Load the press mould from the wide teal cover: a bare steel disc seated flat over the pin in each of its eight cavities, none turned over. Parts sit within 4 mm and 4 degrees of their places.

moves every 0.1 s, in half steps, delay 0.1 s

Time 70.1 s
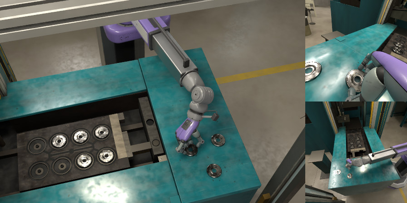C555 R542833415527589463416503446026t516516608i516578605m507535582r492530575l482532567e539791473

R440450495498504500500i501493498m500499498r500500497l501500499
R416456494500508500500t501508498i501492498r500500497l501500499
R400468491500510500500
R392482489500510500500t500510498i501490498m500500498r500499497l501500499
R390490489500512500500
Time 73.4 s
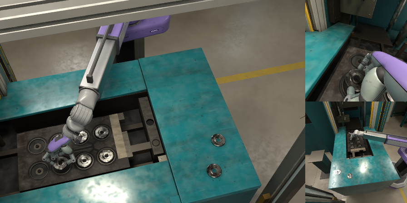C555 R416839401508589455401503487024t519517609i517578606m507533571r492529564l483531557e443796455

R504498503
hold
hold
R500506502
R497516504
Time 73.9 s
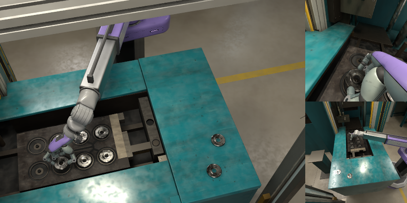C555 R416839401508589455401503487024t519517609i517578606m507533571r492529564l483531557e444797455

R497520504
R498518502
R500516502
R500514502
R500510502
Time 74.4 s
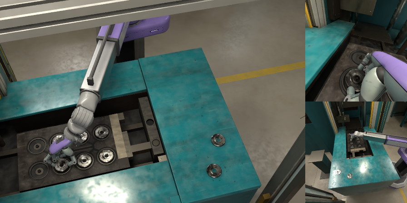C555 R416844401508589455401503487024t519517609i517578606m507533571r492529564l483531557e443801455

R500506502
hold
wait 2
R500498502t499511497i501489497r500500499
R499494504t499500500i500501500r500500501l499500500
R498484508t500499500i500501501r499500500l499500500
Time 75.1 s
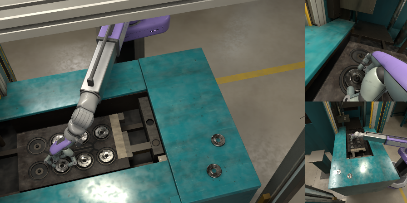C555 R416845401509589455401503487024t519516609i517578606m507533571r492529565l482531557e443801455

R500472510i500501502r500500499l501500500
R507454507t499497501i499502503m500500502r500500501l501500501
R518440501500498500500t498494504i499505507m500501508r500501505l501500507
R537424499500492500500t497491509i499509511m500502511r500501506l500500505
R557420499500486500500t497491511i499508512m500502511l500501508
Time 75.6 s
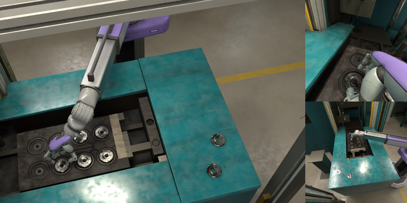C555 R418835402509589455401503486031t518512612i516583612m507533576r492529568l482531561e446791457

R582428498498482500500t498492509i499506508m499502507r499501503
R596450496498480500500i500502503m499502505r499501503l500502504
R607472496500480500500i500503500r499501503l500501502
R609484497500480500500r500501503l500501502
R611492497498480498500
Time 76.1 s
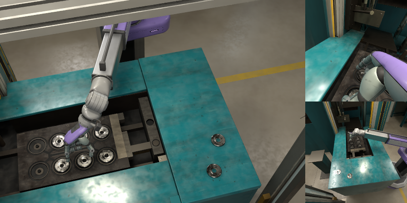C555 R441822401515589457404502470046t515503623i515592622m506536586r491531574l481532567e462782459

R613496495498478498500r500500502l501500502
R613498495498478498500r500500502
R613498495500480500500
R609498497500480500500l500500502
R609498497500480498500
